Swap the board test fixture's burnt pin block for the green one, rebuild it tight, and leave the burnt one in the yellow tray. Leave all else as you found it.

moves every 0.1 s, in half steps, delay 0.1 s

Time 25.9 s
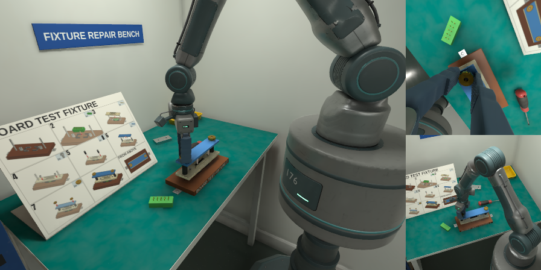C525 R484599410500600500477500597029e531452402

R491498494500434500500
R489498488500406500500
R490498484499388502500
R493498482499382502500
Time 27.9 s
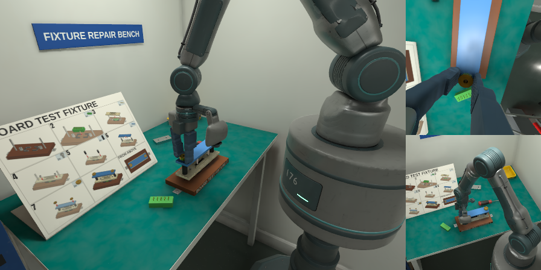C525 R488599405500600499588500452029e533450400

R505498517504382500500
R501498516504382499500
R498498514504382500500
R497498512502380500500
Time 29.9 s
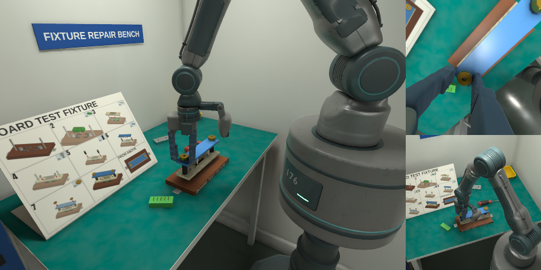C525 R489599405500600500595500470037e532450399

R488498488500618500500
R486498491500618500500
R487498494499618501500
R485496498499618502500
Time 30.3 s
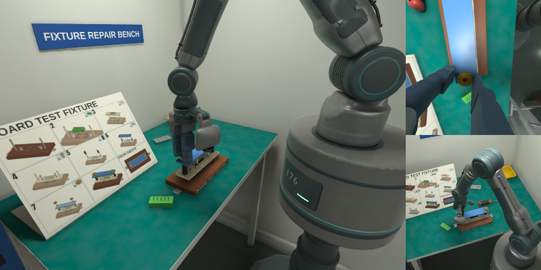C525 R486599403500600501540501408037e531451398

R485496502498618499500
R486498505498618500500
R489498508500618500500
R491498512500618500500
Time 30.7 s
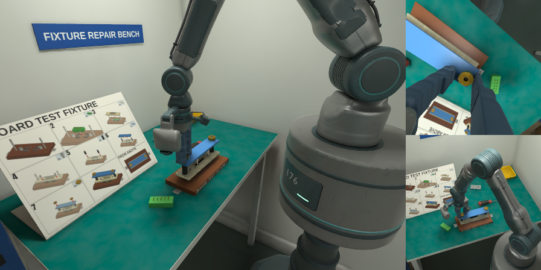C525 R482599403501600500457500410037e530452399

R492498514501618502500
R497498517501618501500
R501496517500618500500
R504496517499618502500
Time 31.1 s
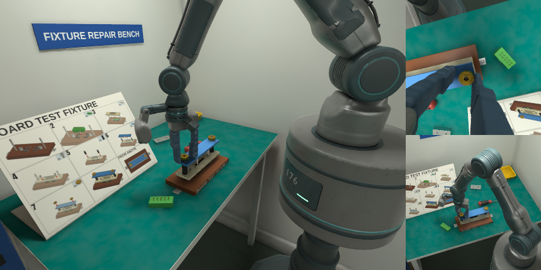C525 R481599407501600500403501474037e529453401

R508498515500618502500
R513498513500618500500
R513498511500618500500
R514496508500618500500
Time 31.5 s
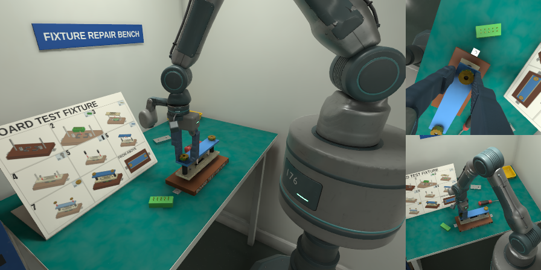C525 R482599410500600500417501556037e530453403

R513496502500606500500
R511498498500582500500
R507498495500552500500
R505498497500524500500
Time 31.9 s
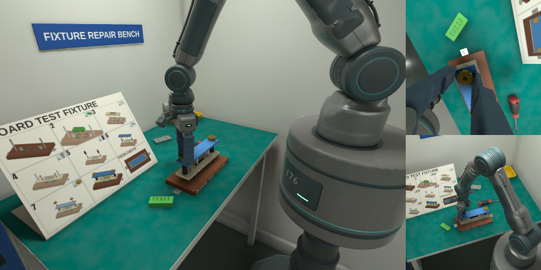C525 R484599411500600500472500596037e531452403

R502498499
hold
hold
R502496498500498500488
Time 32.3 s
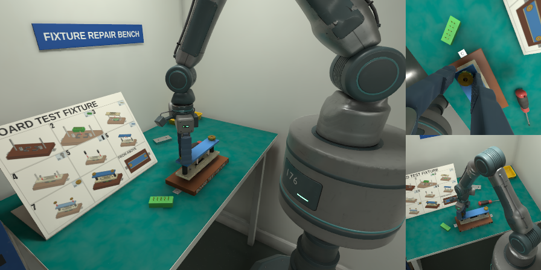C525 R484599410500600500478500598037e531452403

hold
R500498498500500500500
hold
hold
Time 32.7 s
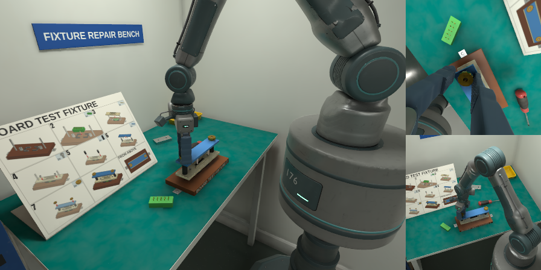C525 R484599410500600499478501597037e531452403

hold
hold
hold
R500496498500488500500
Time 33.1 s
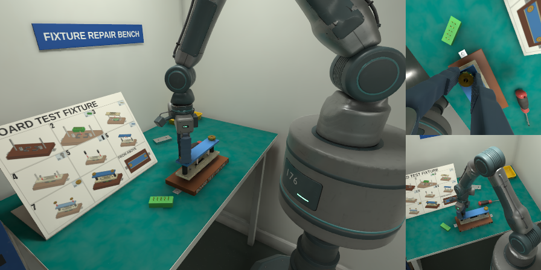C525 R484599410500600499477501597029e531452403

R495496497500464500500
R491496494500434500500
R489496488501406503500
R492496485501388503500
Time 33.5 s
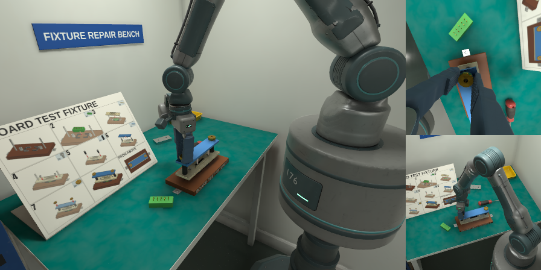C525 R482599409501600500438500578029e530453402

R495496484500382500500
R499498483500382500500
R504498482498382501500
R507498481498382501500
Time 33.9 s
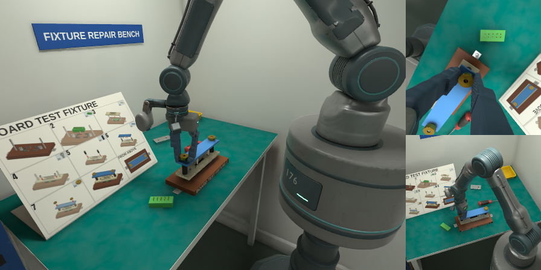C525 R481599406500600501400500504028e529453400

R511498483500382500500
R515498484500384500500
R518496488498384499500
R521496490498382499500
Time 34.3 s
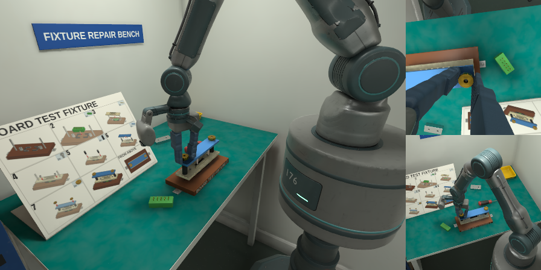C525 R482599404500600501431500427028e530452398

R523496495500382500500
R524496497502382499500
R524496502501382497500
R523496505500382496500
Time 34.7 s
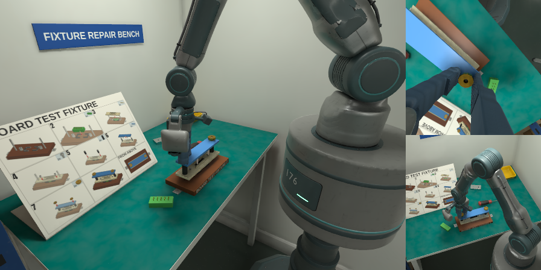C525 R485599403499600501511501401028e531451398

R521496510500384498500
R519498513503384499500
R516498516503384499500
R512496516501382499500
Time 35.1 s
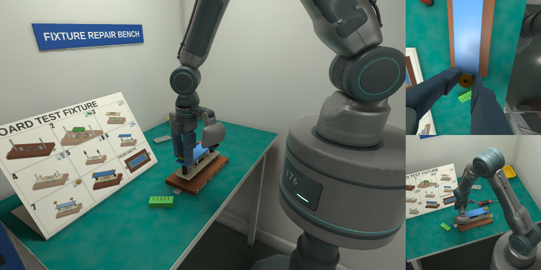C525 R488599405499600500582501443028e532450400

R508496519502382499500
R503498518503382501500
R499498518504384501500
R497498516504384500500
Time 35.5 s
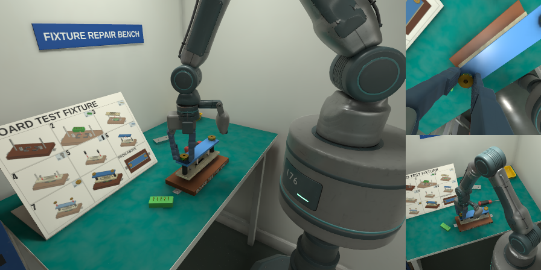C525 R488599408500600499597500525028e532450402

R495498513502382500500
R496498509502394501500
R498498506502418501500
R503498503501448502509
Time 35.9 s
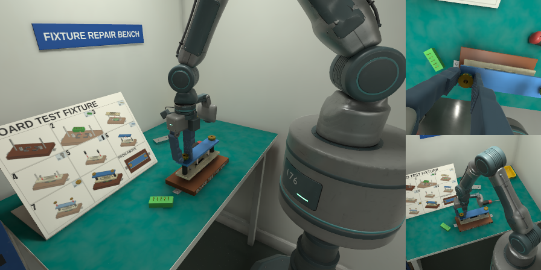C525 R486599410500600499554501584028e532451403

R506498501501478502500
hold
hold
hold
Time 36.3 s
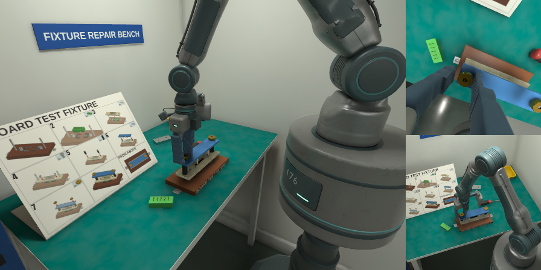C525 R487599410500600499545501589037e532451403

hold
R505496497500512500500
R512496496500536500500
R516496491500566500500
R514498488500594500500
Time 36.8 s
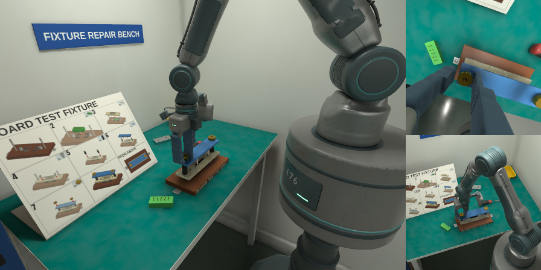C525 R488599410500600500560500580037e533450402

R509498484500612500500
R506498482498618499500
R502498481498618499500
R498498481498618500500
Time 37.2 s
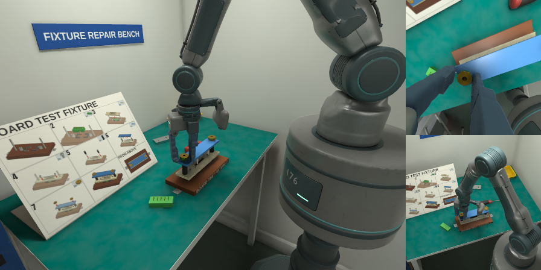C525 R489599406500600500599500513037e533450400

R494498482500618500500
R491498485500618500500
R489498490498620501500
R489498491497620500500
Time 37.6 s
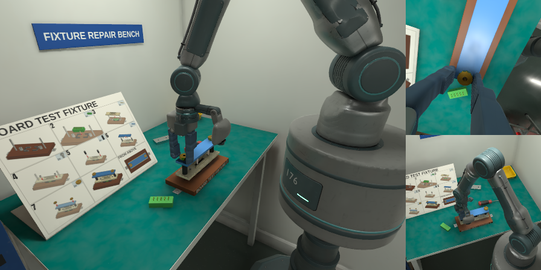C525 R487599403500600501575501433037e532450398

R487496494499618499500
R483496497500618500500
R485498502499618502500
R488498505498618502500
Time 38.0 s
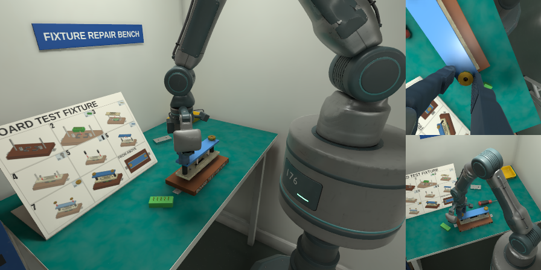C525 R484599403500600501498501400037e530452398

R489496510498618500500
R490496512500618500500
R492498514500618500500
R497498514500618500500
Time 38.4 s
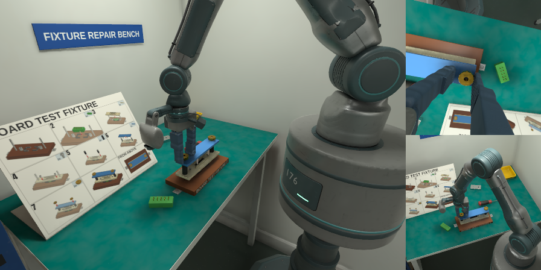C525 R481599405501600500423501436037e529453400

R502498516500618500500
R504498517500618500500
R508498515500618500500
R511496515500618500500
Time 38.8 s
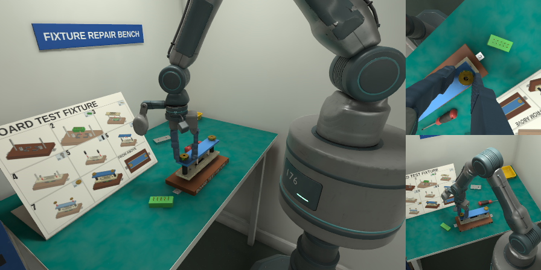C525 R481599408501600499401501517037e529453402

R514496513500618500500
R515496508500618500500
R513498502500606500500
R510498497501582498500
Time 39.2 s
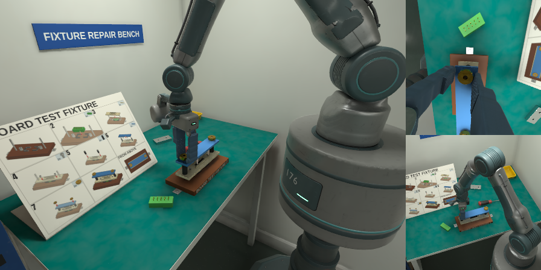C525 R483599411500600499448501585037e531452403

R506498496501552498500
R505498497502522501500
hold
R502498498500500500500
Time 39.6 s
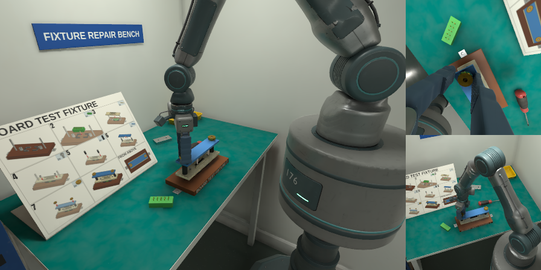C525 R484599410500600500478500597037e531452403

hold
hold
R502496498500500500488
hold
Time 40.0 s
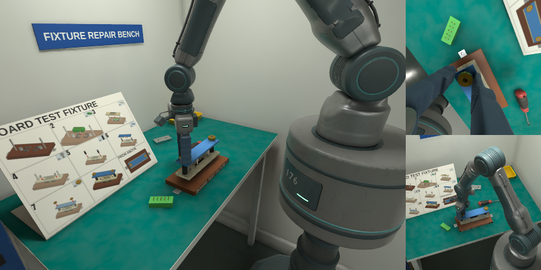C525 R484599410500600500478501598037e531452403

hold
R502498498
hold
hold
R500498500500486500500
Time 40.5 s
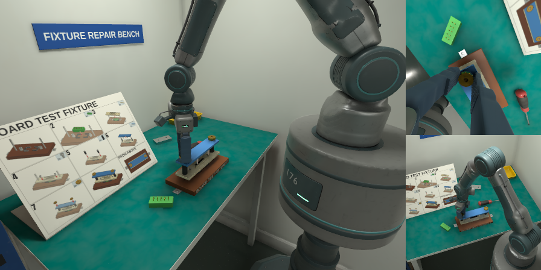C525 R484599410500600500478500598029e531452403

R495498497500464500500
R491498494500434502500
R489498490499406502500
R489498486501388503500
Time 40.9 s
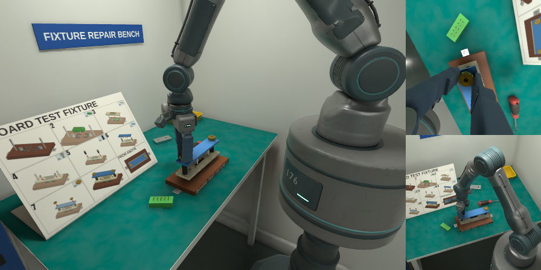C525 R483599410501600500447501585029e530452402

R493498482500380503500
R497498481500380503500
R503498480500382500500
R507498479500382500500
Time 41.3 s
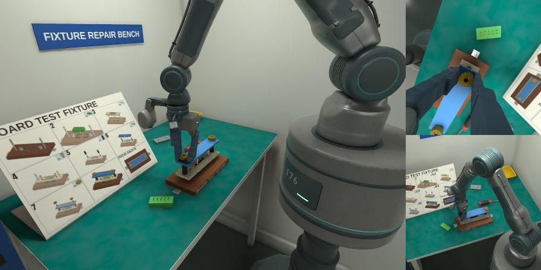C525 R481599407500600500401500516029e530453400

R511498481500380500500
R517498484500380500500
R518498488500380500500
R520498492501382498500
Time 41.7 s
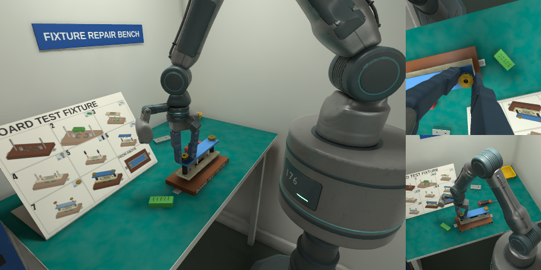C525 R482599404499600501424500435028e531452399

R523498495500382497500
R522498498501380497500
R524498502501380497500
R523498507502382498500
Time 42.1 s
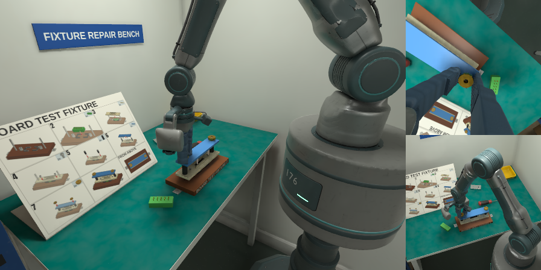C525 R485599403499600500499500400028e532451398

R521498510500382498500
R519498514501382498500
R514498515503382499500
R511498518503382500500
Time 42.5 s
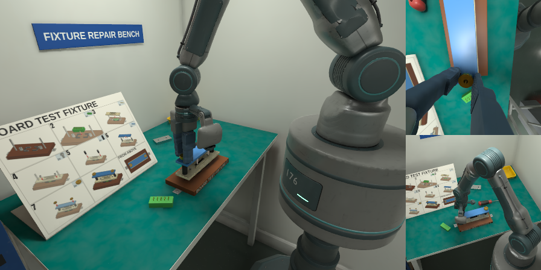C525 R487599404499600500575500434028e533450400

R507498517502380499500
R503498518502382499500
R499498516502382500500
R498498516502382500500
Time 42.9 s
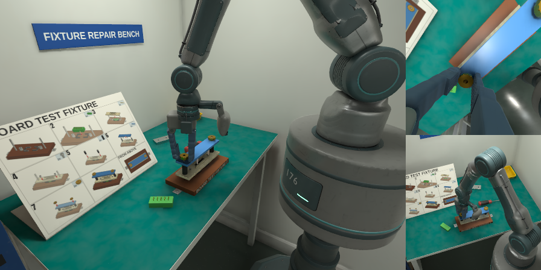C525 R488599407499600499599501514028e533450402

R495496513502380500500
R496496509502394501500
R498498506502418501500
R503496503501446502500
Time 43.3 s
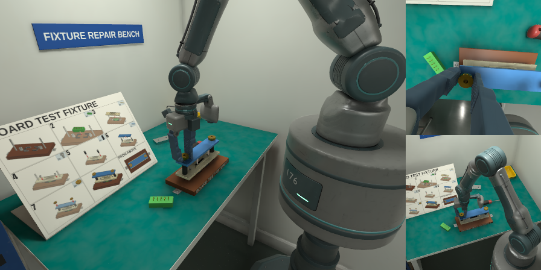C525 R486599410500600499560501580028e532451403

R506492501
R507490501
hold
hold
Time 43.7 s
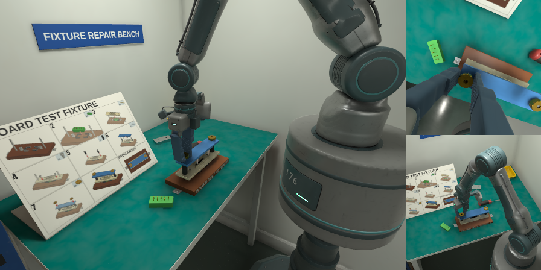C525 R486598410500600499546501589028e533450403

hold
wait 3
R506478499
R507460496
R505460484500512500500
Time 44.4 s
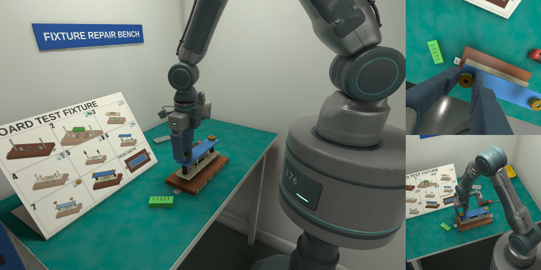C525 R486596410500600499546501589028e535448402

R501476468500528500500
R498496451499544498500
R499508439499556498500
R500520422500572500500
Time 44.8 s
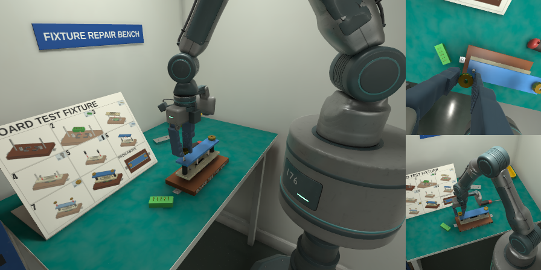C525 R486592403500600499565500576028e536447397

R501526407500584500500
R501530397500592500500
R499530397498596499500
R501528399497594501500
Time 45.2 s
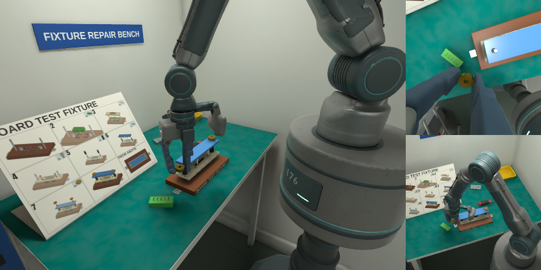C525 R486598383500600501597500525028e531451385

R501528405498588502500
R501526420498572500500
R499528437496558501500
R500534452496546501500
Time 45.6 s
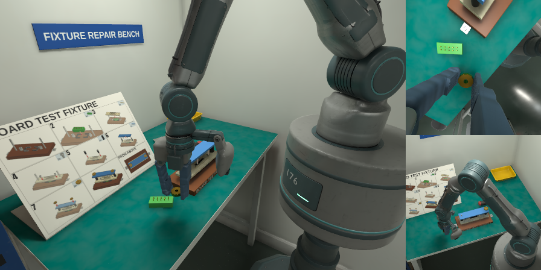C525 R485604365500600501594500467028e528456374

R502542462498536501500
R501556475498524501500
R503566489
R502554499
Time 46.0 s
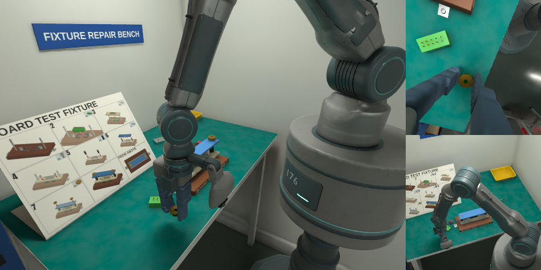C525 R485615358500600501584501446028e521465369

R500532500500500500500
R503518501
R503514501500500500516
hold
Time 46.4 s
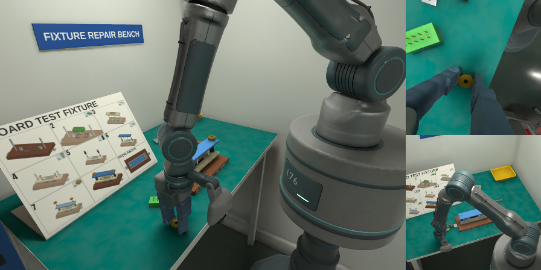C525 R485623358500600501584500446028e518470368

hold
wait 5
R501498502
hold
hold
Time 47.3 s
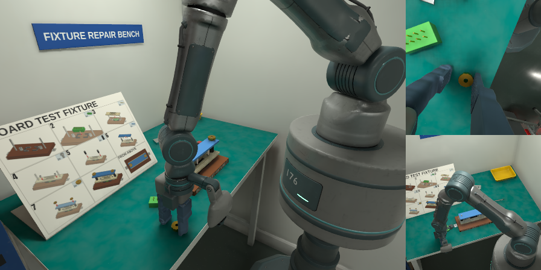C525 R485623358500600500584500446044e518470368

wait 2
R504488499
R506474498
R506456501498506501500
R504444507498512501500
